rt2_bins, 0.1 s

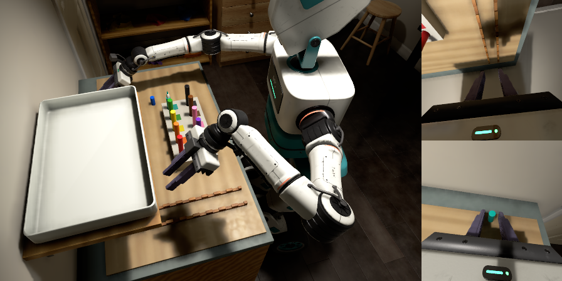R 836 -220 37, 75 17 -64, 22 -98 0, 39. L 496 329 202, 66 15 -73, -22 98 0, 39. Base. Camera 403 792 929, -3 -64 -77, -100 4 0

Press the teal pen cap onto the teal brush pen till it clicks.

0 128 128 127 128 128 128 255 128 128 128 128 128 128 177 128 128 128
